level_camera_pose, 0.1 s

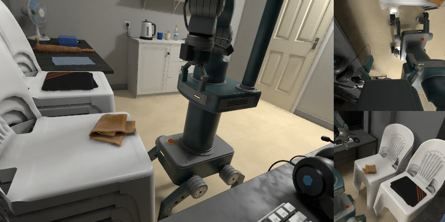R 83 149 468, 0 100 0, -46 0 89, 70. Base. Camera 1054, 5 44 90, 99 -11 0
R521537367500600500454500589070 B500500500

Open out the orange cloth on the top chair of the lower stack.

B502523466
